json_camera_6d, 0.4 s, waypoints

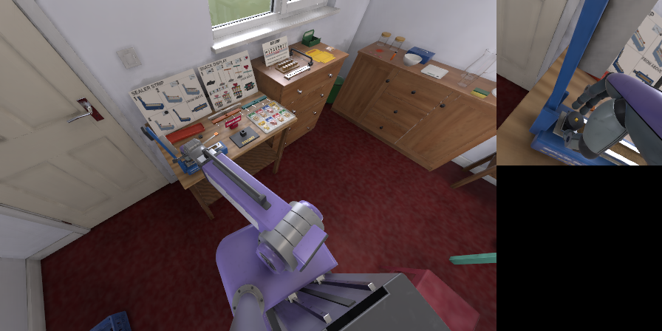R -332 -32 908, -12 57 81, -56 -71 42, 34, tips 16 23 122, 24 71 122, 7 71 123, -8 31 76, -18 31 67. Base. Camera 831, 0 -55 -84
{"arm": {"position": [-0.332, -0.032, 0.908], "rotation": [-0.820, 0.403, -0.407, -0.560, -0.714, 0.420], "gripper": 0.034, "thumb": [0.016, 0.023, 0.122], "index": [0.024, 0.071, 0.122], "middle": [0.007, 0.071, 0.123], "ring": [-0.008, 0.031, 0.076], "little": [-0.018, 0.031, 0.067]}, "base": [0.000, 0.000, 0.000]}

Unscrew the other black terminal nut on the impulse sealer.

{"arm": {"position": [-0.333, -0.033, 0.907], "rotation": [-0.993, -0.093, -0.072, 0.044, -0.865, 0.500], "gripper": 0.025, "thumb": [0.015, 0.028, 0.122], "index": [0.024, 0.069, 0.122], "middle": [0.007, 0.068, 0.123], "ring": [-0.008, 0.031, 0.077], "little": [-0.017, 0.032, 0.069]}, "base": [0.000, 0.000, 0.000]}
